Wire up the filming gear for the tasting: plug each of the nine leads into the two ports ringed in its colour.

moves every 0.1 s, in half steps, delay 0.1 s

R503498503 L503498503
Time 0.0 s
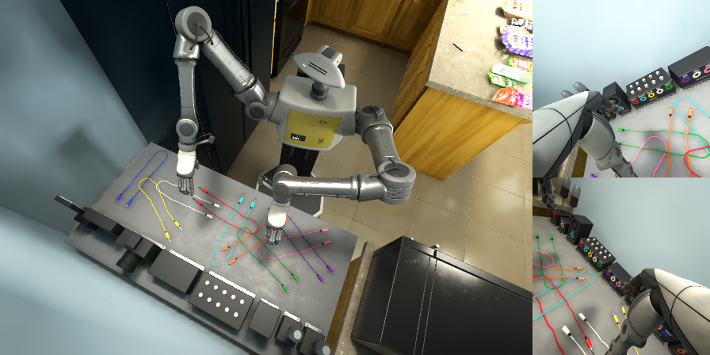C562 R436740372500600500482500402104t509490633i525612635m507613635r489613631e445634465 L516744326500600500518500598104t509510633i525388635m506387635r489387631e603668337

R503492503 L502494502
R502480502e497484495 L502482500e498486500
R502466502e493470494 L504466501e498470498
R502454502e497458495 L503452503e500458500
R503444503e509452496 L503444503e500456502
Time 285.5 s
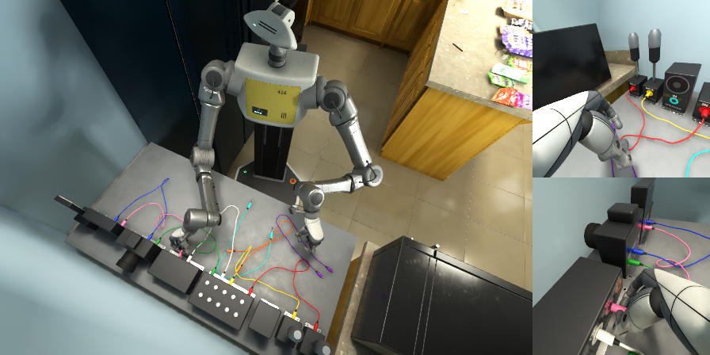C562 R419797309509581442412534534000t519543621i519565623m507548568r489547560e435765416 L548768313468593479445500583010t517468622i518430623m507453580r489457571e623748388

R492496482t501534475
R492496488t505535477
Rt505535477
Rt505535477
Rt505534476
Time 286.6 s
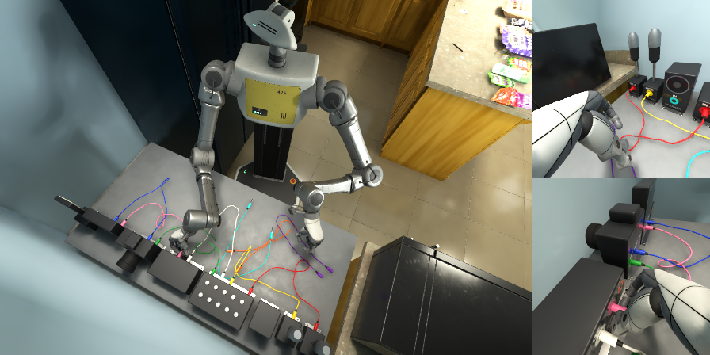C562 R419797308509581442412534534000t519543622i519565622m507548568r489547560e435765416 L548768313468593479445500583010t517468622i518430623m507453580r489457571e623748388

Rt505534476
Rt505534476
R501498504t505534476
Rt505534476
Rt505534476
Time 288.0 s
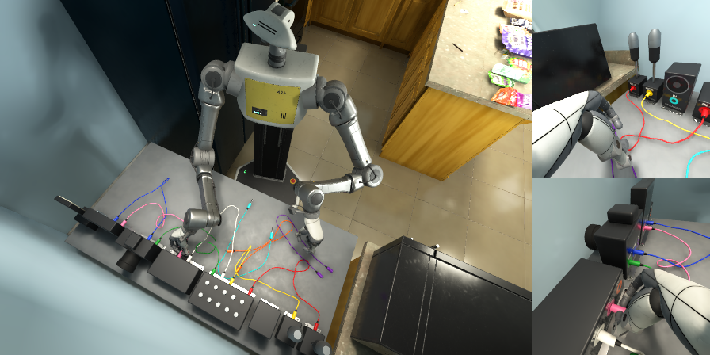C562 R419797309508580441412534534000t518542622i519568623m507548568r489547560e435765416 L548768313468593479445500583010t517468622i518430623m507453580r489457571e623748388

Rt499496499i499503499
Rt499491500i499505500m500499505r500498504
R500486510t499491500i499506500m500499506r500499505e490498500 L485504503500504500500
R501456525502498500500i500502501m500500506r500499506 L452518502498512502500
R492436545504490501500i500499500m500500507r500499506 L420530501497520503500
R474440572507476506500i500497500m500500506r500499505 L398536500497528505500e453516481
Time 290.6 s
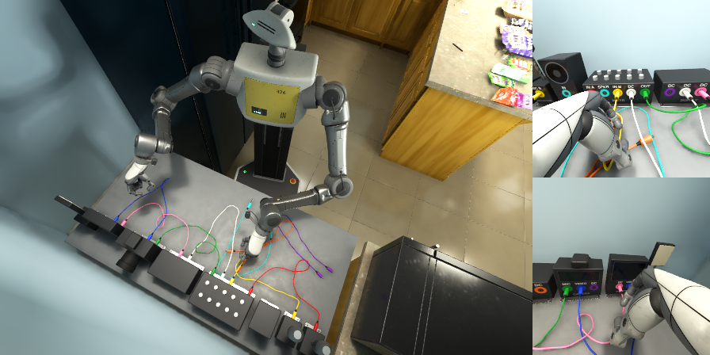C562 R376768370521593469417500444011t517532622i518570624m507547580r489543572e383743487 L484794313450587504509500600010t517468622i518430623m507453580r489457571e591755377

hold
hold
L465506502500510500500
L430518503500520500500
L428528502500522502500
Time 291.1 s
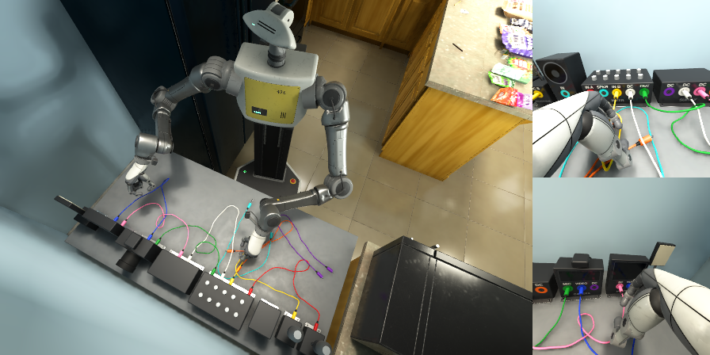C562 R376768370521593469417500445011t517532622i518570624m507547580r489543572e383743486 L482795314451587506512500599010t517468622i518430623m507453580r489457571e589755376

L446532502500518502500e456492484
L475536503e471498493
L495536503e483508504
L502530502e488512510
L503524503500498500500e489512512
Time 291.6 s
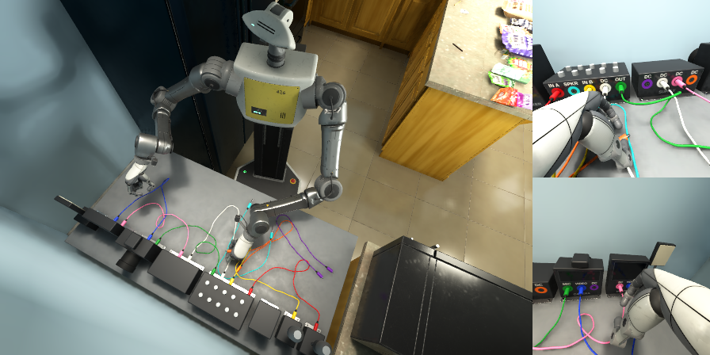C562 R376768370521593469417500445011t517532622i518570624m507547580r489543572e383744486 L469806314451587512524500597010t517468622i518430623m507453580r489457571e579755375

L516514503500486500500
L526506504500474500500m499500501
L517500506500470500500t500501500i500501500
L505500505500470500500i500502500
L501502504500478500500
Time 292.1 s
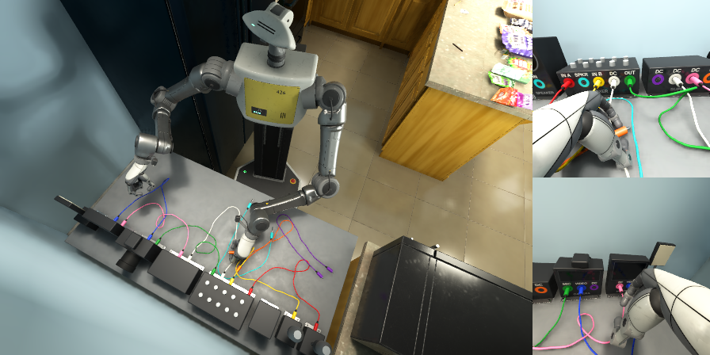C562 R376768370521593469417500445011t517532622i518570624m507547580r489543572e383744486 L472808314450587505509500600010t517467622i518429624m506453581r489457571e578760381

hold
Li499503499
hold
L503498503
L502486502500502500500m501501499
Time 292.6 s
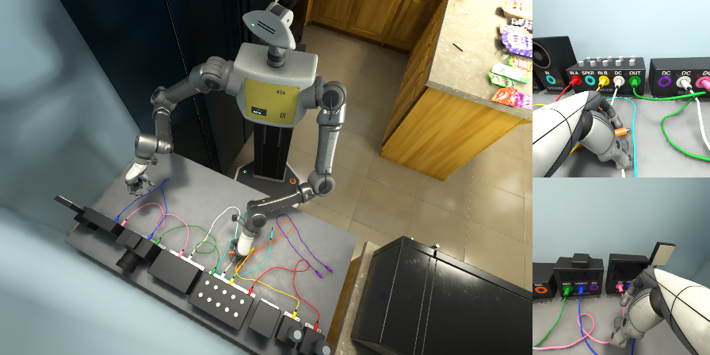C562 R376768370521593469417500445011t517532622i518570624m507547580r489543572e383744486 L472808314450587500500500600010t517468622i518430624m506453581r489457571e575763384

L502474502500504500500i500503500
L507476497500504502500
L512486492500504502500
L510504492500504500500i500499500
L505516497500504500500i500498500e502492492
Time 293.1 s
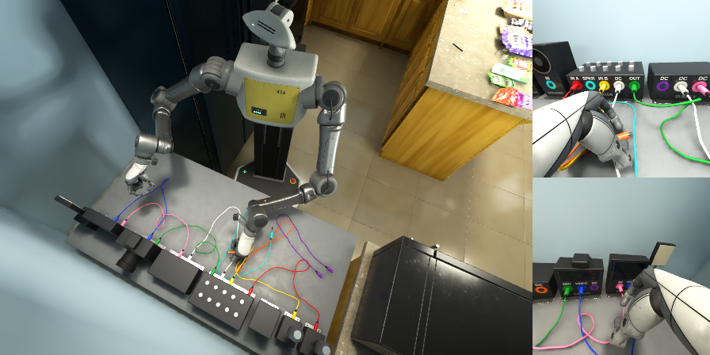C562 R376768370521593469417500445011t517532622i518570624m507547580r489543572e383744486 L473804313450586501504500600009t517468622i518433624m507454580r489457571e577761382

L502518500m499499501e499496494
L502514500500502500500e496500499
L502508502
hold
hold
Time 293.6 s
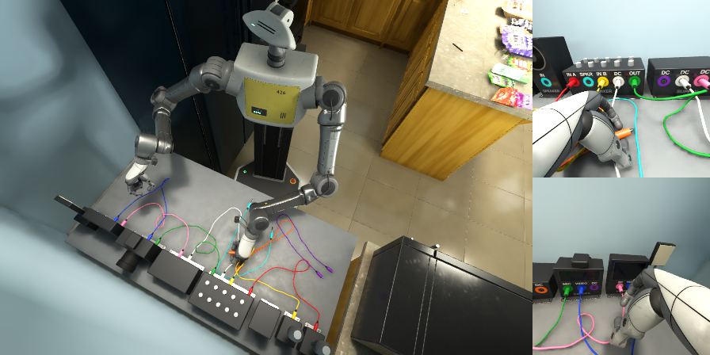C562 R376768370521593469417500445011t517532622i518570624m507547580r489543572e383743486 L473808313450587503506500600010t517468622i518430624m506453581r489457571e577761381

Li499500500
Lt500499500i499502500
L504500501502500502500t501496500i500505500
hold
Lt501496500i501505500
Lt501496500i501505500
Lt501496500i501505500
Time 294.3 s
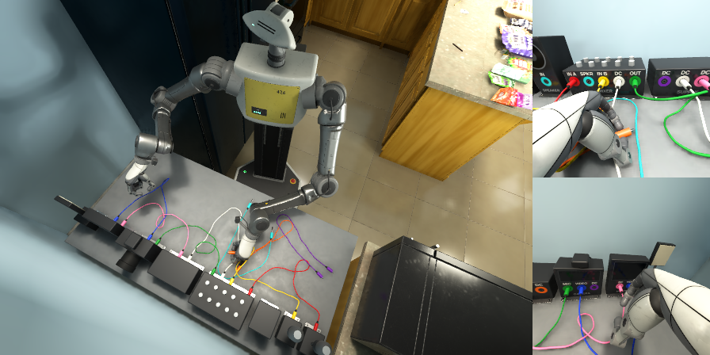C562 R376768370521593469417500445011t517532622i518570624m507547580r489543572e383744486 L473808313449586503506500600004t517464622i519434624m506453580r489457571e578761381

Lt500499500i500501500
Lt502484494i503516492m500500498r500500499
Lt504469484i506529479m500500496r500500497
Lt505464480i507533474
Lt504470485i504528480m500500497r500500497
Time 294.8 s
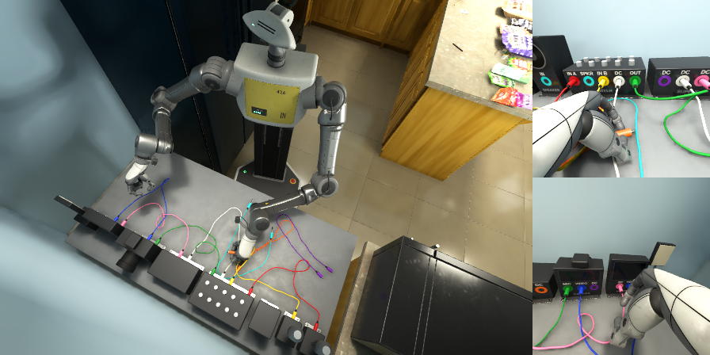C562 R376768370521593469417500445011t517532622i518570624m507547580r489543572e383744486 L473808313449586503506500600000t518461621i521438623m506453578r489457569e578761381

Lt503475489i504523486m501500497r500500497
L502500502t502480491i504520489m500500497r500500497
L502498502t503474487i505525484m500500497r500500497
L502480502t504470484i507528480m500500497r500499497
L503456503t504466481i507531476m500500497r500499497
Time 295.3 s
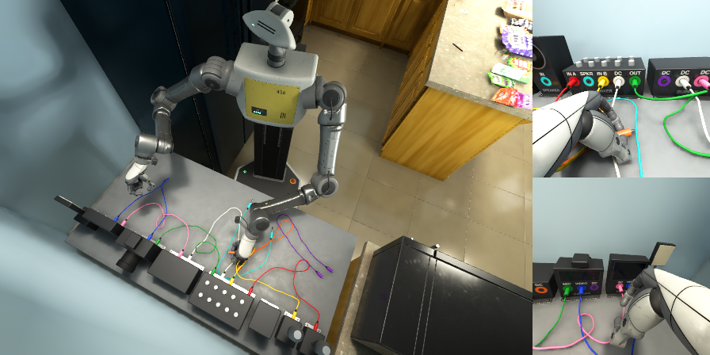C562 R376768370521593469417500445011t517532622i518570624m507547580r489543572e383744486 L473808313449586503506500600000t518461622i519438623m507453573r489457565e578761381

L511432505t504470484i507528480m500500497r500499497
L521416507498500500500t503475488i505524485m500500497r500499497e532476476
L537394508495504503500t502478490i504522487m500500497e553472475
L551378511492506510500t503473487i506525484m500499497r500499499e570470481
L559370513489508514500t504470484i506528480r500498499
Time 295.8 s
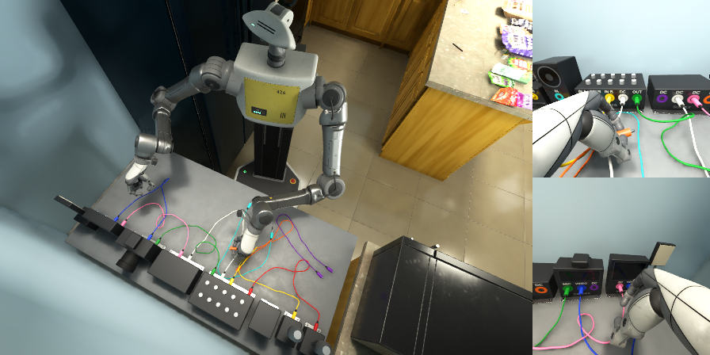C562 R376768370521593469417500444011t517532622i518570624m507547580r489543572e383744486 L479785314448585501507503600000t518460622i520438623m507453569r489455560e590755376

L562368514486510515500t504466481i507531476m500499499
L562368514486512517500t505463478i508534473e583462494
L561366513484514519500t506462476i509535471e583456496
L553364510483514523500t505462476e575454496
L546362506480514524500t505462476e565452494
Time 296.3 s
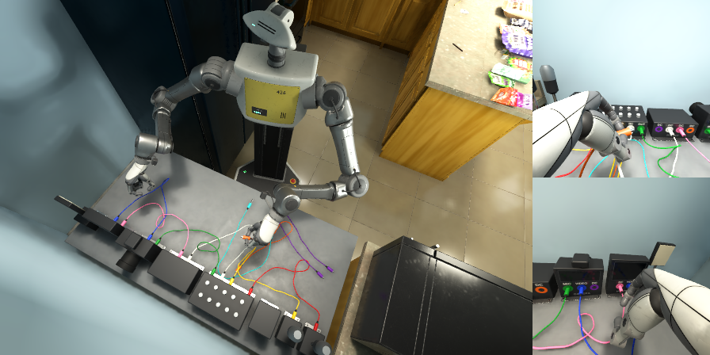C562 R376768370521593469417500445011t517532622i518570624m507547580r489543572e383744486 L493753317436577496514517598000t518459622i519437623m507452567r489453560e607747375

L531360497478514524500t505463476e548452488
L521358488478516526500t505463475e533452483
L512354484477516528500t505463474i509538469e521452478
L503358484475516529500t505464475i509538470e508458475
L502360490475516529500t505464475
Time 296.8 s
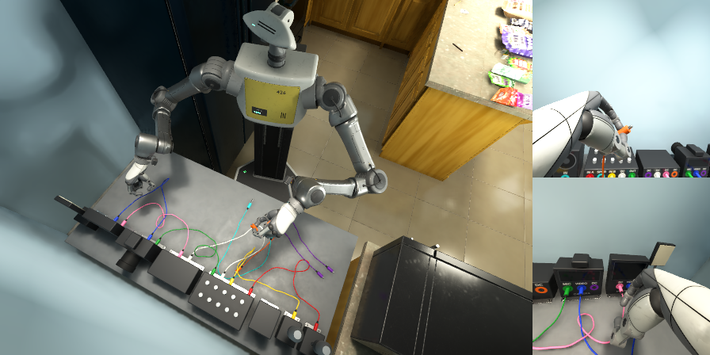C562 R376768370521593469417500445011t517532622i518570624m507547580r489543572e383743487 L499714315419559493521539590000t518457622i519435623m507452567r489453560e619734371

L505362497475516529500t505464475
L508362508475518529500t505464475i509539470
L513362517475518529500t505464475
L516360522475516529500t505464475
L514362521475516529500t505464475
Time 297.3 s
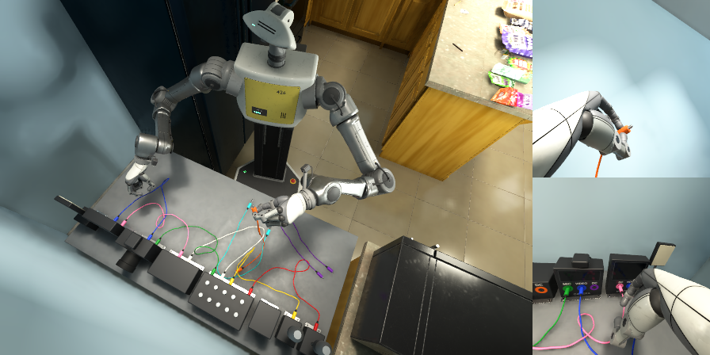C562 R376768370521593469417500445011t517532622i518570624m507547580r489543572e383743487 L500671315405531498520566572000t518457622i519435623m507452567r489453560e620721364

L511362515477516530500t505464475
L507362508477514528500t505464475
L503360505478514526500t505464475
L503358503480514526500t505464475
L504360501480514524500t505464475
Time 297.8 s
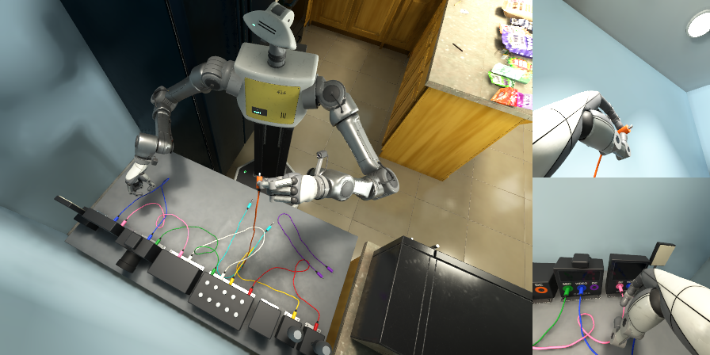C562 R376768369521593469417500445011t517532622i518570624m507547580r489543572e383743486 L502632318401507508510584554000t518457622i519435623m507452567r489453560e614705354

L502360500481512522500t505464475
L503358503483510521500t505464475
L503360503485508519500t505464475
L504372501488506516500t505464475
L504392501491506512500t505464475e466426488
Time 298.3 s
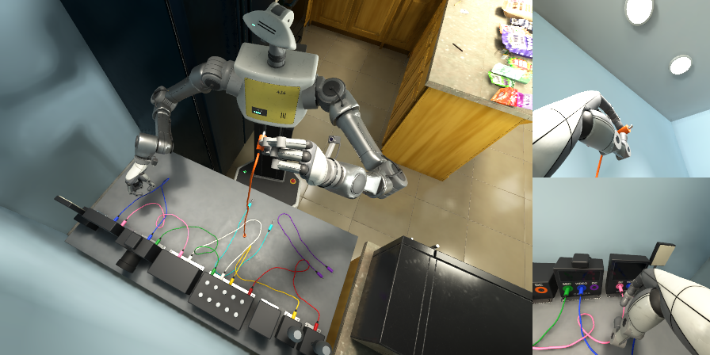C562 R376768370521593469417500445011t517532622i518570624m507547580r489543572e383743487 L502593319402490520499592539000t518457622i519435623m507452567r489453560e606679348

L503436503t505464475e479458495
L503478503t505464475
Lt505464475
Lt505464475
L503500503500500502500t505464475
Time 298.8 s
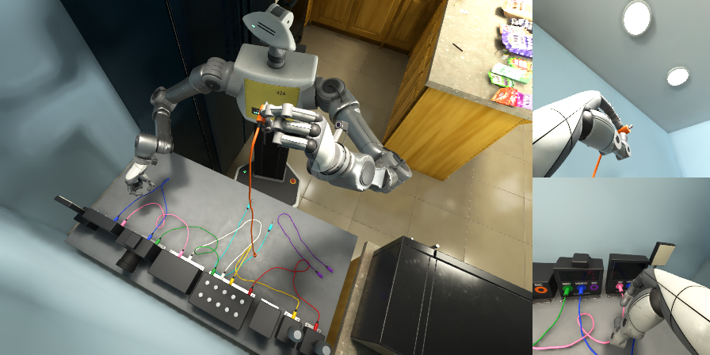C562 R376768370521593469417500445011t517532622i518570624m507547580r489543572e383744486 L502581319403487522496593536000t518457622i519435623m507451567r489453560e603673347

Lt505464475
Lt505464475
Lt505464475
Lt505464475
Lt505464475
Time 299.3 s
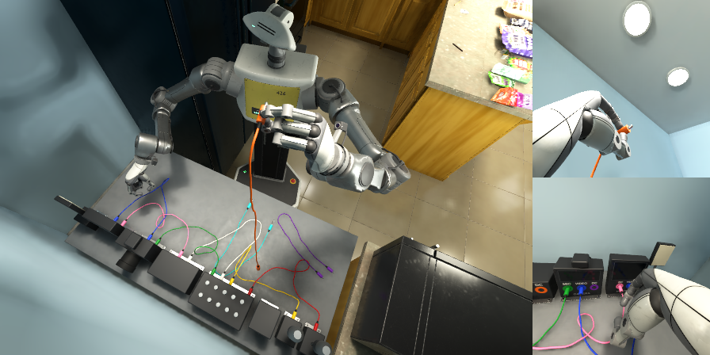C562 R376768370521593469417500445011t517532622i518570624m507547580r489543572e383744486 L502582319403486522495593536000t518457622i519435623m507451567r489453560e603673347

Lt505464475
Lt505464475
Lt505464475
Lt505464475
Lt505464475
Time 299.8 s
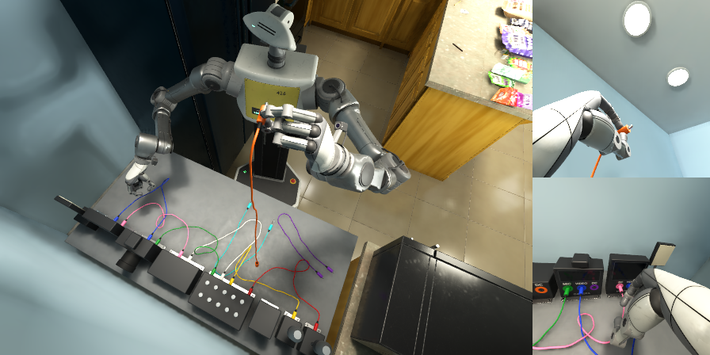C562 R376768370521593469417500445011t517532622i518570624m507547580r489543572e383744486 L502582319403486522495593536000t518457622i519435623m507451567r489453560e603673347

Lt505464475
Lt505464475
Lt505464475
Lt505464475
Lt505464475
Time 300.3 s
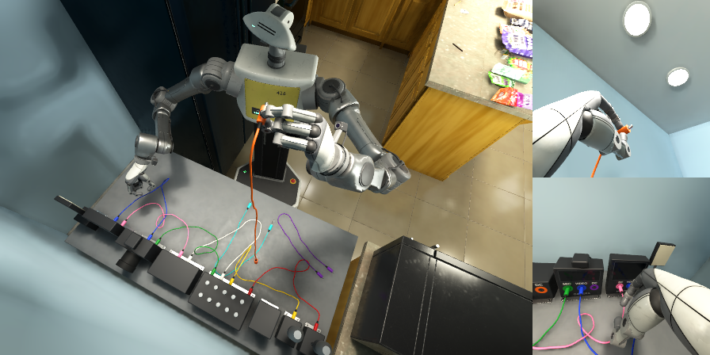C562 R376768370521593469417500445011t517532622i518570624m507547580r489543572e383744486 L502582319403486522495593536000t518457622i519435623m507451567r489453560e603673347

Lt505464475
Lt505464475
Lt505464475
Lt505464475
Lt505464475
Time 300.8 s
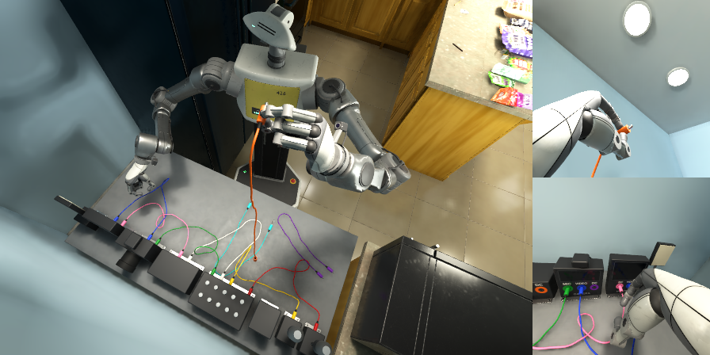C562 R376768370521593469417500445011t517532622i518570624m507547580r489543572e383744486 L502582319403486522495593536000t518457622i519435623m507451567r489453560e603673347

Lt505464475
Lt505464475
Lt505464475
Lt505464475
Lt505464475
